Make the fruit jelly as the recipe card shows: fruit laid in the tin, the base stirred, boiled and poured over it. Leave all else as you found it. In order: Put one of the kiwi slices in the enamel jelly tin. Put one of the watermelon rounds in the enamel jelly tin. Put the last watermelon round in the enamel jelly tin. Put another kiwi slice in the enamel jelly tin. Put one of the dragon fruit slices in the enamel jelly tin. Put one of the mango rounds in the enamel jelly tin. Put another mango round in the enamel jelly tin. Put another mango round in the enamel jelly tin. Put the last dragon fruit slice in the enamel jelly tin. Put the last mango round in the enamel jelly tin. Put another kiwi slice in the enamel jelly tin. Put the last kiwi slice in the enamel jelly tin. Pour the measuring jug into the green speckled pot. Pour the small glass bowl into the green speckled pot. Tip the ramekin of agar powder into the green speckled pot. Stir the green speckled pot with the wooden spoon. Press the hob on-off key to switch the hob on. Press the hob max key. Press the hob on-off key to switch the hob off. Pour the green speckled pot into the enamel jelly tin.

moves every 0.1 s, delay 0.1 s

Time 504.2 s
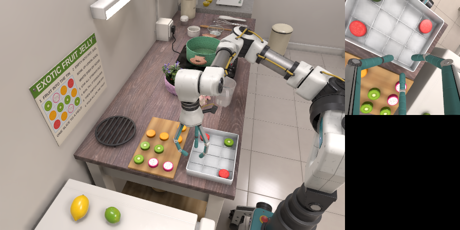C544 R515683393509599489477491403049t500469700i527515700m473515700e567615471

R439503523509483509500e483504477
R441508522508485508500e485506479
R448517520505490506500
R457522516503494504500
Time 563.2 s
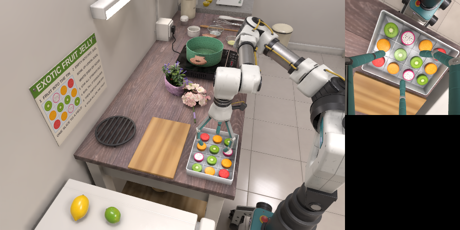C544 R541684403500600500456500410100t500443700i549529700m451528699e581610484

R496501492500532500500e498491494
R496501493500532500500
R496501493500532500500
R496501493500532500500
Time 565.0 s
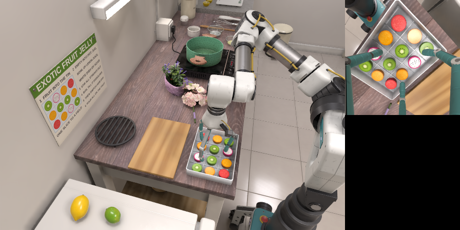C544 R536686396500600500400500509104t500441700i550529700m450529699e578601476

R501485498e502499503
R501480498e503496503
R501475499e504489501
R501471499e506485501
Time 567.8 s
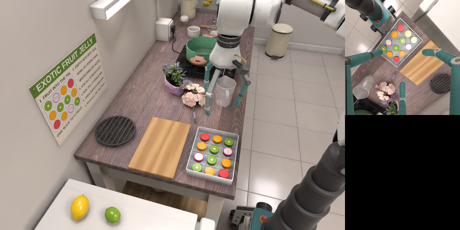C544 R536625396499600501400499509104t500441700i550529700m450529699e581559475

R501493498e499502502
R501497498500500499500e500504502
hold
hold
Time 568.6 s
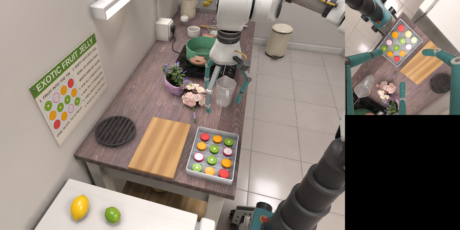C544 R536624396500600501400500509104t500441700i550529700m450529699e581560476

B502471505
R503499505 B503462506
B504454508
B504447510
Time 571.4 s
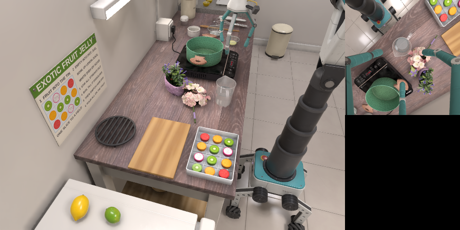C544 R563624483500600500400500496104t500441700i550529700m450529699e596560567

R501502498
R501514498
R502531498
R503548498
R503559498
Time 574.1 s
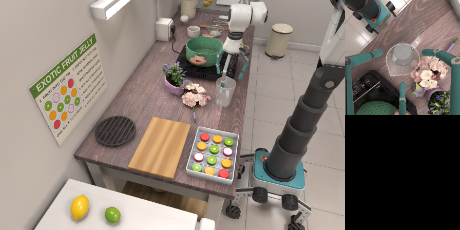C544 R564668483500600501400500496104t500441700i550529700m450529699e596587568

R500536498
R501522499
hold
hold
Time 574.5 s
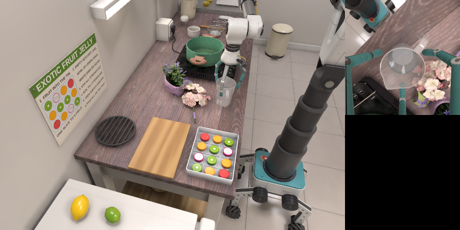C544 R564680483500600501400500495104t500441700i550529700m450529699e597592567

hold
R501499498t500503500i498499500m503499500
Rt500505500i497498500m505497500
Rt500505500
Rt500505500i496498500m504497500
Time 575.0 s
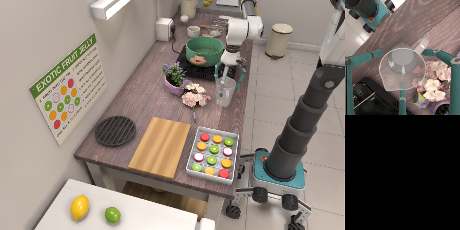C544 R564680483500600500400500496098t500445700i548528700m453527699e597592567

Rt500505500i496498500m504497500
Rt500505500i496498500m505498500
Rt500505500i496497500m505498500
Rt500505500i496497500m504498500
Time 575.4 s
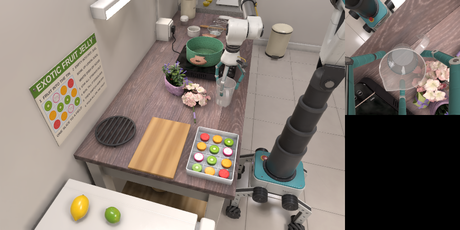C544 R564680483500600500400500496087t500451700i544526700m458524699e597592567

Rt500501500i496497500m500499500
Rt500501500i499499500m501499500
Rt500506499i492496499m508495499
Rt500513498i486492498m516492498
Rt500516498i482489497m519490497
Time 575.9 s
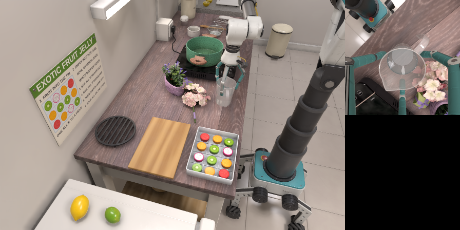C544 R564680483500600500400500496082t500453699i542524700m460523699e597592567

Ri482489497
Rm518489497
hold
hold
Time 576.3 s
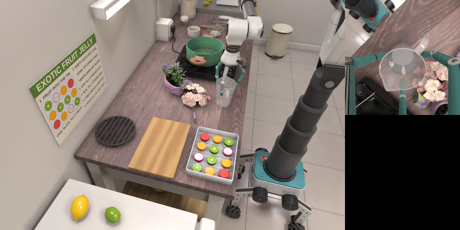C544 R564680483500600500400500496081t500454699i541524700m460523699e597593567

R500487500
R500475502
R497461513497501501500e510475520
R495453526495503501500e520473532
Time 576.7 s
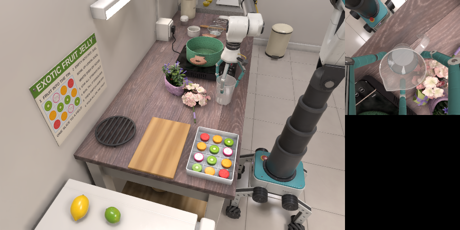C544 R564674484500600500400500496081t500454699i541524700m460524699e597589569

R492450538493504501500e531472543
R491450544492504501500
R490451546492504502500
R490452546492504502500
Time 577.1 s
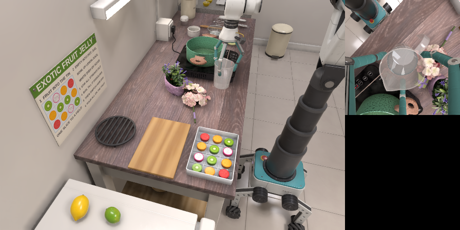C544 R560657498498600490400498501081t500454699i541524700m460524699e609580584

R490454547492505502500
R489457549492505501500
R488464553491505501500
R487472557490505502500
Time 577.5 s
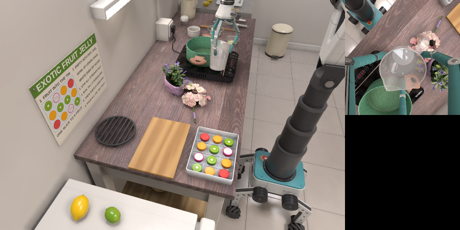C544 R556642515495598480400496507081t500454699i541524700m460523699e623575595

R487482561489506502500e546499525
R487490563489506502500e543501521
R486499564489506502500
R486508562490506503500
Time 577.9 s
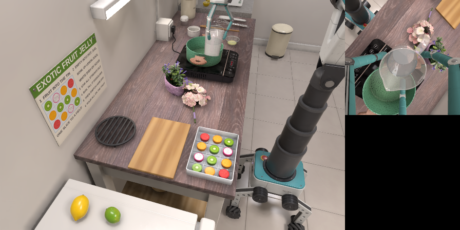C544 R551638537491594467401495514081t500454699i541524700m460523699e638575603

R487518559490506502500
R489525553491505502500
R491528542493504502500
R494526528496503502500
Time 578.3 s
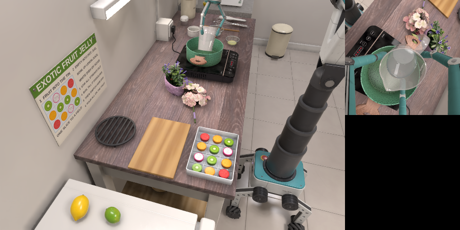C544 R546646556487589457402496521081t500454699i541524700m460523699e646580605

R497516514498502501500
hold
hold
hold
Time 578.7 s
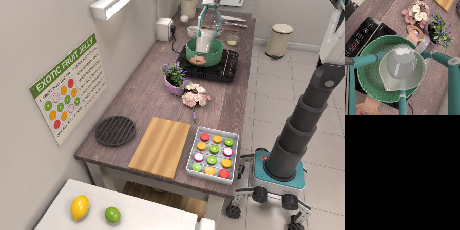C544 R545651560485588456403495523081t500454699i541524700m460523699e647582605

Ri483488497m518488497
hold
hold
R501497498
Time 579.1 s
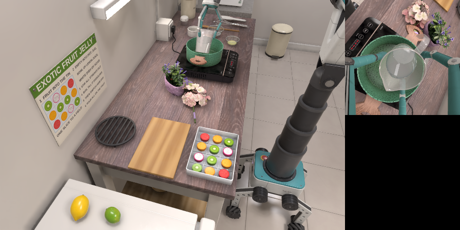C544 R545651560485589456403495523081t500454699i541524700m460523699e647582605

hold
hold
R502494499494500502500
R502493500489500504500
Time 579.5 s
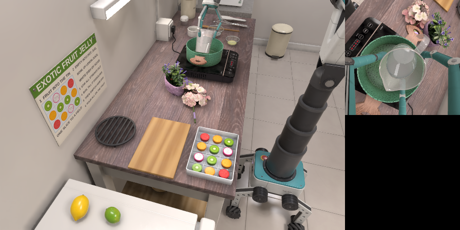C544 R545650559485588455403495523081t500454699i541524700m460523699e647582605

R503494502488500504500
R503498502490500504500
R502499501493500503500
R501499500494500502500
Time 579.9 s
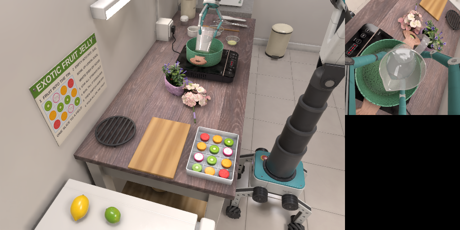C544 R545649560481581444403494524081t500454699i541524700m460523699e651584606

R501499499
R501498499496500501500
R501498499497500501500
R501498499497500501500
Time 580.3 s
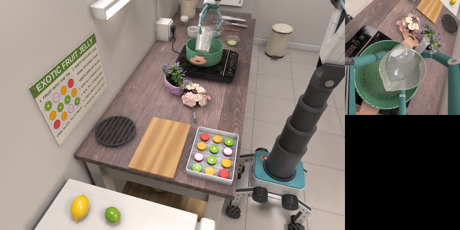C544 R545649560480578440403493524081t500454699i541524700m460523699e651585607

R502499499497500501500
R502499499497500501500e503498501
R502499500497500501500
R501498500497500501500
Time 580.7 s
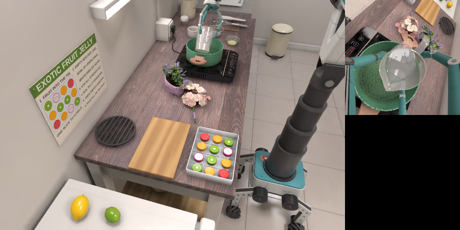C544 R545649560479575438403493524081t500454699i541524700m460523699e652584607

R501498500497500501500i484487497m518490497
R501499499497500502500
R502498499497500502500
R502498499497500501500
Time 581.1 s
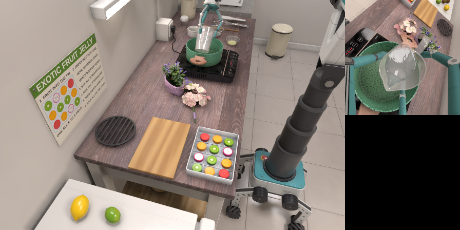C544 R545649560478573435403492524081t500454699i541524700m460523699e653585607

R502498500497500501500
R501499499497500501500
R501498499497500501500
R501498499497500501500
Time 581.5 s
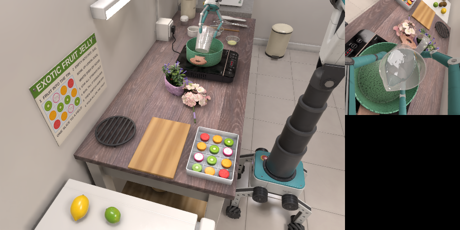C544 R545649560477570433403492524081t500454699i541524700m460523699e653586607

R501498499497500501500
R501498498497500501500
hold
R501497498498500501500
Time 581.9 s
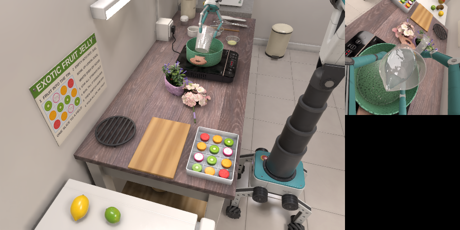C544 R545649560477568430403492525081t500454699i541524700m460523699e653586607

R501498498497500501500
R501498498497500501500
R501498498497500501500
R501498498498500501500
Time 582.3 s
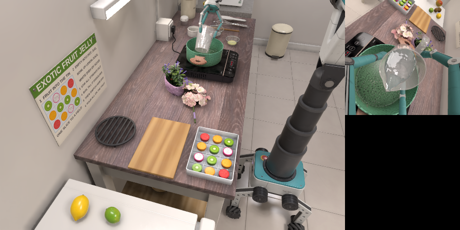C544 R545649560476566428403492525081t500454699i541524700m460523699e654587607

R501497498498500501500
R501497498498500501500i483488497m517488497
R501497498497500501500
R501498498497500501500
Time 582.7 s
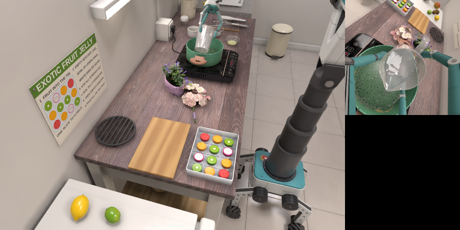C544 R545649559475564427404492525081t500453699i541524700m460523699e654587607

R501498498497500501500
hold
R501498499498500501500
R501497499498500501500
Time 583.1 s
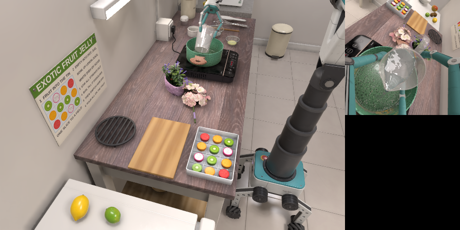C544 R545649559475561425404492525081t500453699i541524700m460523699e654588607

R501497499497500501500
R501497498497500501500
hold
R501498498498500501500
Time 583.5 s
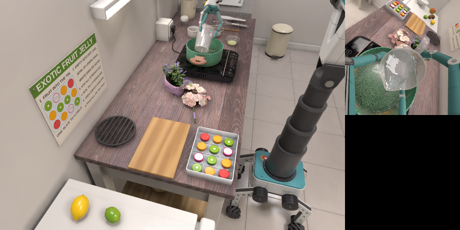C544 R545648559474559423404492526081t500453699i541524700m460523699e654589607

hold
hold
hold
hold
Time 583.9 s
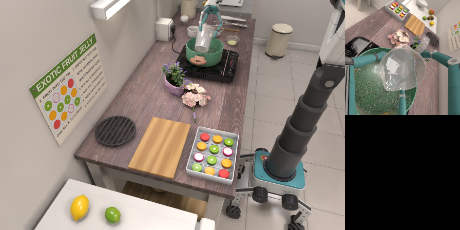C544 R545648559474558423404491526081t500453699i541524700m460523699e654589607

Rm518490497
hold
hold
R501498498499500500500
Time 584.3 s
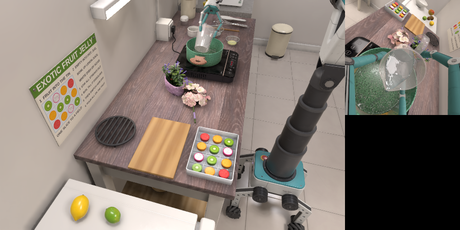C544 R545648559474558423404491526081t500454699i541524700m460523699e654589607

R502498498498500501500
R502498498497500501500
R501497499497500501500
R501497499497500501500
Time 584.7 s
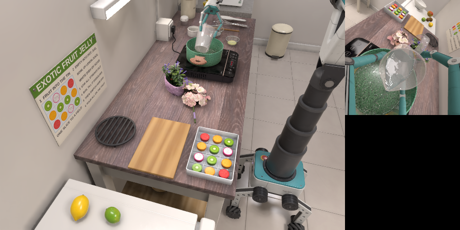C544 R545648559474556421404491526081t500454699i541524700m460523699e654590607

hold
R501498498498500501500
R501497498498500501500
R501497498497500501500
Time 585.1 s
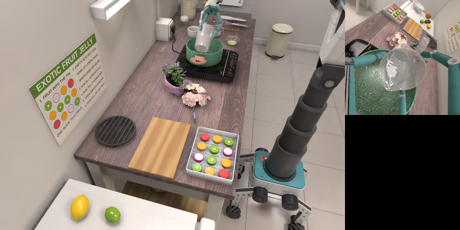C544 R545648559473553420404491526081t500454699i541524700m460523699e654590606

R501497498497500501500
R501497498497500501500
R501497498497500501500
R501497498497500501500
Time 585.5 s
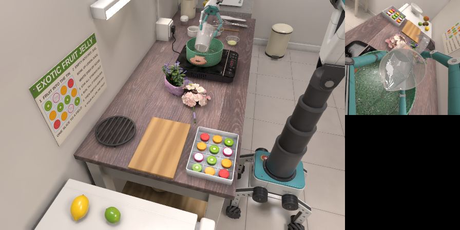C544 R545647558473550418404491527081t500454699i541524700m460523699e654591606

R500497497497500501500
R500497497497500502500
R500497497497500502500
R501497497497500501500
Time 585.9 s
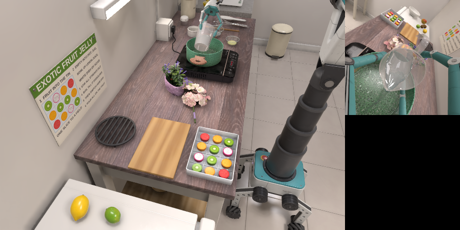C544 R544647558472547416404490527081t500454699i541524700m460523699e654592606

R501497496496500501500
R501497496496500501500
R500498496496500501500
R500497497497500501500
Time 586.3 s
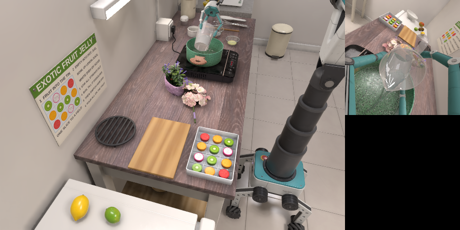C544 R544646557471543414404491527081t500454699i541524700m460523699e654593606

R500498497497500501500
R501499497497500502500
R501501496496500502500
R501502496495500502500t500516498i481489497m519489497
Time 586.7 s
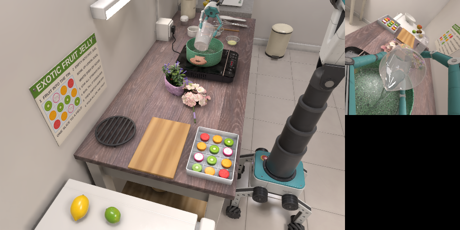C544 R544646556471539413404490528081t500454699i541524700m460523699e654594606

R500502496495500502500
R500502496495500501500
R500503496495500502500
R500503495494500502500
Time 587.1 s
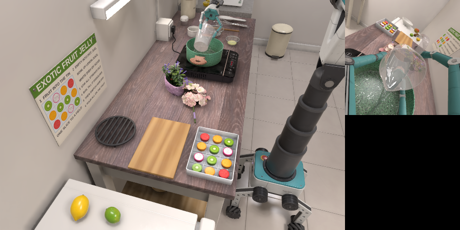C544 R544647555470533411405490528081t500454699i541524700m460523699e653597605

R500505495493500502500
R500506494491500503500e495521492
R499507494490500504500e494527490
R500509495488500504500e493533487
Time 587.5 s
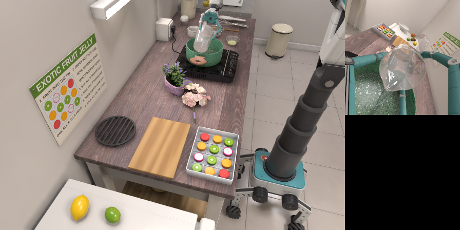C544 R543649554469521407405490529081t500454699i541524700m460523699e651603603

R500509497486500505500e491535484
R501506500483500506500e489536481
R502501501482500506500e488536480
R503493502481500506500
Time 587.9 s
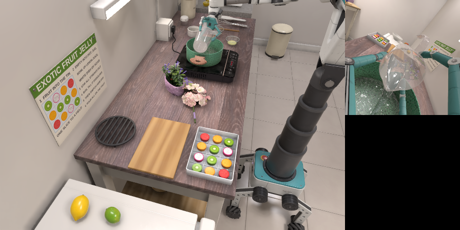C544 R543650554468503405406489531081t500454699i541524700m460523699e649615597

R503489502482500506500e490529480
R503489502488500505500e492520485
hold
R501497499498500501500
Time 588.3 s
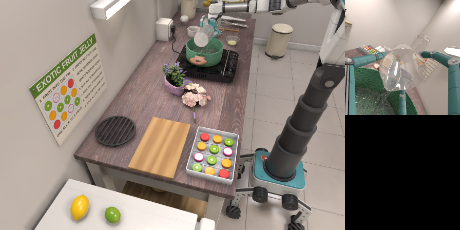C544 R544646555469486406406489533081t500454699i541524700m460523699e647622592

hold
hold
R501498498
hold
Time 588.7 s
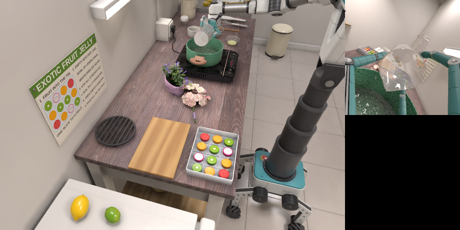C544 R544646555469486406406489533081t500454699i541524700m460523699e646623592

hold
hold
hold
hold
